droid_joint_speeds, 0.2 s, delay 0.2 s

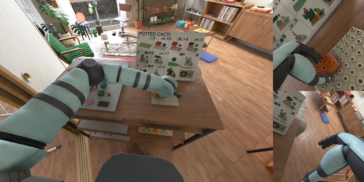R joints 143 98 -103 107 -123 112 -158, 448 -368 373, -8 4 -100, 90 -42 -8, 81, tips 13 -10 103, 18 89 104, 3 90 105. L joints 96 17 -90 85 76 -90 123, 518 -85 25, 1 3 -100, -100 2 -1, 30, tips 13 -17 105, 19 -59 105, 5 -59 105. Torso joints 227. Base. Head 7 43. Camera 149 8 495, 62 9 -78, 12 -99 -2

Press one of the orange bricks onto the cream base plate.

[0.00, 0.00, 0.00, 0.00, 0.00, 0.00, 0.00, 0.00, 0.000, 0.000, 0.000, 0.000, 0.000, 0.000, 0.000, 0.000, 0.000, 0.16, 0.17, 0.09, 0.20, 0.25, -0.19, 0.08, 0.34, 0.000, 0.048, -0.002, 0.000, -0.052, 0.000, 0.000, -0.055, 0.003, 0.000, 0.000, 0.000, 0.00, 0.00, 0.00]
